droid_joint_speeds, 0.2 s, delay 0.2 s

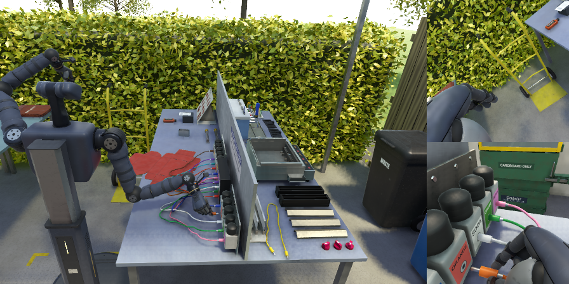R joints -4 11 90 101 -35 -80 102, -56 -725 72, -2 -60 -80, -100 4 0, 0, tips 14 36 124, 16 58 126, 7 45 62, -10 43 56, -22 42 51. L joints 129 33 -82 85 91 -99 52, 531 143 588, 0 0 -100, -100 0 0, 96, tips 15 12 123, 21 -106 124, 4 -106 125, -13 -107 122, -28 -104 102. Torso joints 761. Base. Camera -1211 -627 1081, 89 -7 -45, -6 -100 4

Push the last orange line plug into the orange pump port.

[0.03, 0.16, 0.00, -0.18, -0.05, -0.07, -0.01, 1.00, 0.000, 0.000, 0.000, 0.000, 0.000, 0.000, 0.000, 0.000, 0.000, 0.000, 0.000, 0.000, 0.000, 0.000, 0.000, 0.00, 0.00, 0.00, 0.00, 0.00, 0.00, 0.00, 0.00, 0.000, 0.000, 0.000, 0.000, 0.000, 0.000, 0.000, 0.000, 0.000, 0.000, 0.000, 0.000, 0.000, 0.000, 0.000, 0.000, 0.000, 0.000, 0.00]
